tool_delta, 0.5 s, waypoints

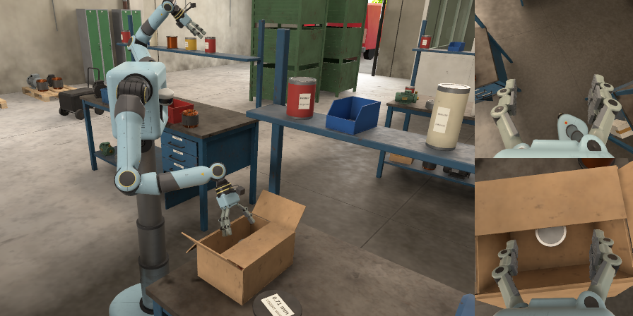R 24 746 1156, 40 81 -43, -73 -1 -69, 104. L -207 132 2159, 66 69 30, 43 -2 -90, 104. Camera 914, 1 37 93, 100 -2 0

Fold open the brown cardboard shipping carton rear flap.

R481496558500500501500 L500501499
